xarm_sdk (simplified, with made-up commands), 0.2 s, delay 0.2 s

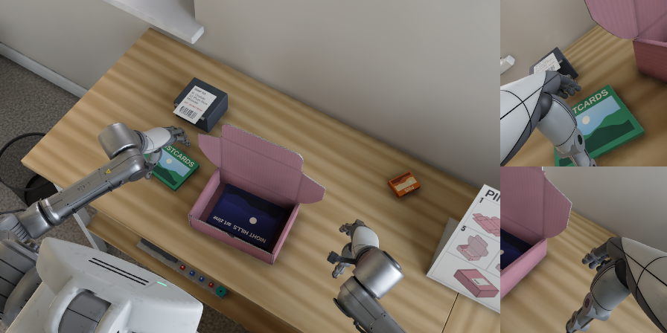R 524 -222 121, -7 27 -96, 99 11 -4, 100, tips 9 -7 134, 25 109 136, 6 110 136, -12 110 132. L 592 311 29, 0 -9 -100, -98 20 -2, 104, tips 7 22 127, 24 -125 128, 6 -125 128, -11 -126 124. Base. Camera 1 -203 1323, 46 20 -87, 45 -89 3
right.set_servo_cartesian([524.4, -221.6, 120.6, -177.7, -16.0, 95.5])
right.set_gripper_position(822)
right.move_thumb(9.2, -7.2, 133.6)
right.move_index(25.3, 109.2, 135.8)
right.move_middle(6.4, 109.6, 135.7)
right.move_ring(-11.6, 109.9, 131.7)
left.set_servo_cartesian([591.5, 310.7, 28.8, -179.1, -4.8, -101.8])
left.set_gripper_position(850)
left.move_thumb(7.5, 21.5, 126.6)
left.move_index(24.4, -124.7, 127.5)
left.move_middle(6.4, -124.7, 128.2)
left.move_ring(-10.9, -125.7, 124.3)
base.move(0.0, 0.0, 0.0)

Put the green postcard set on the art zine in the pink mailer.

right.set_servo_cartesian([524.6, -221.6, 120.4, -177.6, -16.0, 95.4])
right.set_gripper_position(823)
right.move_thumb(8.8, -7.5, 134.5)
right.move_index(25.2, 109.1, 135.8)
right.move_middle(6.3, 109.7, 135.7)
right.move_ring(-11.5, 110.1, 131.6)
left.set_servo_cartesian([591.6, 309.8, 14.9, -179.0, -4.8, -101.8])
left.move_thumb(8.6, 11.0, 132.7)
left.move_index(25.3, -113.6, 134.2)
left.move_middle(6.4, -113.8, 134.6)
left.move_ring(-11.8, -113.3, 130.5)
base.move(0.1, -0.1, 0.0)
